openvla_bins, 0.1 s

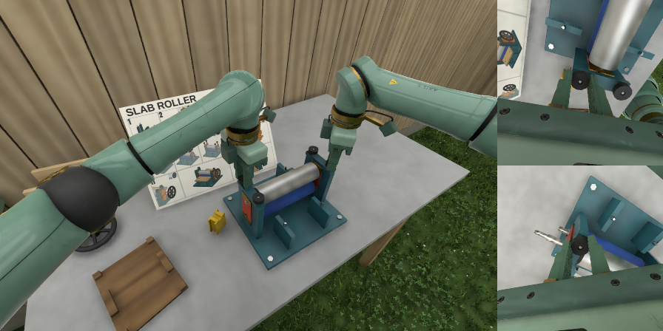R 212 -8 583, 0 73 69, -30 66 -69, 24. L -12 29 545, 0 73 69, 57 57 -60, 24. Base. Head -6 43. Camera 563, 0 -73 -68

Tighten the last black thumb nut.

128 128 128 128 135 135 0 128 128 128 128 134 134 0 128 128 128 128 128
